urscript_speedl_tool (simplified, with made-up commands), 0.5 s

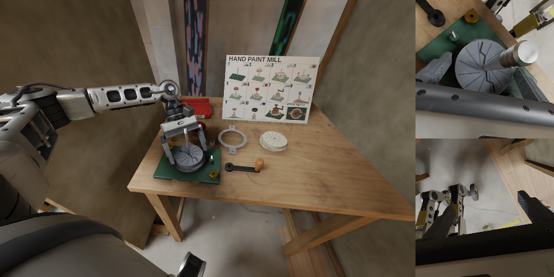R 441 257 -36, 0 100 0, 91 0 -42, 110. L -64 355 315, 28 82 -50, -87 0 -50, 110. Base. Head 25 42. Camera 412, 0 67 74, 100 0 0

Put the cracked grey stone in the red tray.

right: speedl(in_tool([0.000, 0.000, 0.000, 0.00, 0.00, 0.00]), a=5)
right: rq_move(0)
left: speedl(in_tool([-0.003, 0.000, 0.005, 0.00, 0.00, 0.00]), a=5)
left: rq_move(63)
set_base([0.000, 0.000, 0.000])
set_head([0.00, 0.00])
